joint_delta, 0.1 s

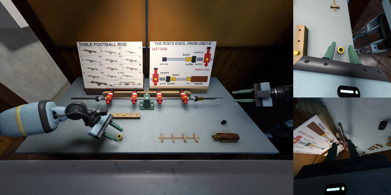R joints 110 79 -118 73 -23 60 42, 489 -491 1043, 44 70 -56, -80 1 -60, 34. L joints 83 62 -95 122 -69 48 -62, 312 138 960, -18 -69 -71, -97 26 -1, 40. Torso joints 504. Base. Head 0 46. Camera 112 0 1430, 69 0 -72, 0 -100 0

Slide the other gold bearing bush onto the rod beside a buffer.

L486495496490494491489500 B500500500
